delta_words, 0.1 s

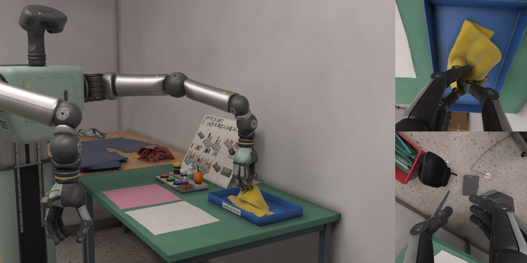R -326 462 1105, 1 100 0, -97 1 26, 33, tips 0 -26 145, 23 24 147, 0 25 147, -23 24 147. L 179 479 1626, -1 100 -5, 86 3 50, 0, tips 0 3 143, 23 9 142, 0 -13 150, -23 11 142. Base. Camera 566, 0 17 99, 100 0 0

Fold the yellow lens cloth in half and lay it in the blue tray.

R right 0 tipaway 0 open 1t500500500i500499500m500501500r500499500 L right 0t500483490i500500500m500521492r500500500 B500500500
